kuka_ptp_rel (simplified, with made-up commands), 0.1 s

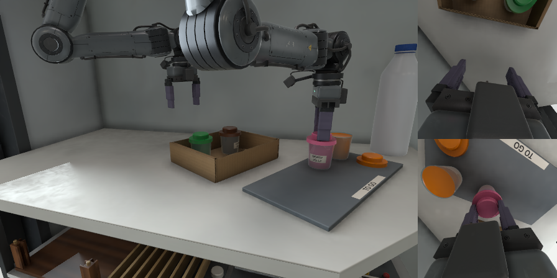R joints 3 0 -12 91 12 -94 47, 446 -178 103, 0 0 -100, -72 -69 0, 48. L joints -31 9 -11 130 14 -99 -82, 249 223 162, 0 0 -100, -99 -13 0, 94. Torso joints 756. Base. Camera -125 -553 265, 50 82 -27, 85 -52 -3

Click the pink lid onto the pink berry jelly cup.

R: PTP_REL {A1 -0.08, A2 -0.16, A3 0.13, A4 -0.79, A5 -0.02, A6 0.85, A7 -0.10}
R: GRIP(45.4)
